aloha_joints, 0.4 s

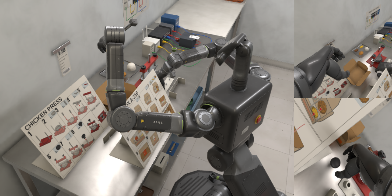R joints 97 23 -92 99 -107 57 -147, 493 45 76, -1 -1 -100, 65 76 -1, 46, tips 15 5 125, 15 88 126, 6 44 74, -10 40 66, -22 39 60. L joints 122 60 -62 88 94 -90 39, 483 306 441, 16 -37 -91, -99 0 -17, 50, tips 15 -14 124, 21 -79 126, 4 -79 125, -12 -80 122, -28 -81 109. Torso joints 243. Base. Camera -385 873 1031, 58 -50 -64, -66 -75 0
[2.130, 1.042, -1.089, 1.528, 1.648, -1.579, 0.683, 0.53, 0.015, -0.014, 0.124, 0.021, -0.079, 0.126, 0.004, -0.079, 0.125, -0.012, -0.080, 0.122, -0.028, -0.081, 0.109, 1.686, 0.404, -1.600, 1.733, -1.873, 0.987, -2.574, 0.47, 0.015, 0.005, 0.125, 0.015, 0.088, 0.126, 0.006, 0.044, 0.074, -0.010, 0.040, 0.066, -0.022, 0.039, 0.060, 0.243, 0.000, 0.000, 0.000]

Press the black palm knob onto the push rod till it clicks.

[2.130, 1.043, -1.089, 1.529, 1.649, -1.580, 0.684, 0.52, 0.015, -0.014, 0.124, 0.021, -0.079, 0.125, 0.004, -0.080, 0.125, -0.012, -0.080, 0.122, -0.028, -0.082, 0.109, 1.652, 0.393, -1.611, 1.715, -1.875, 0.947, -2.633, 0.48, 0.015, 0.005, 0.125, 0.015, 0.088, 0.126, 0.006, 0.043, 0.074, -0.010, 0.040, 0.066, -0.021, 0.039, 0.060, 0.243, 0.000, 0.000, 0.000]
